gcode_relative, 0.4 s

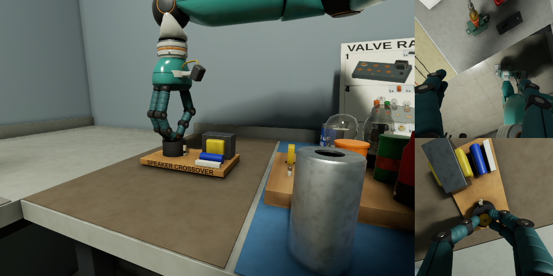R 565 -240 66, 0 1 -100, -28 96 1, 14, tips 0 -16 144, 12 15 146, -12 15 146. L 342 360 294, 0 0 -100, 0 -100 0, 126, tips 0 75 145, 12 -74 147, -12 -74 147. Base. Head -34 12. Camera 168 -53 144, 81 -55 -21, -57 -82 0

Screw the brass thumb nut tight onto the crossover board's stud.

T1 G91 G1 X-2.1 Y0.9 Z0.0 A-0.1 B-0.1 C-46.7 S0.4
T1 M100 (thumb) 0.0 -2.9 1.9
T1 M100 (index) 0.0 1.2 1.1
T1 M100 (middle) 0.0 2.1 0.0
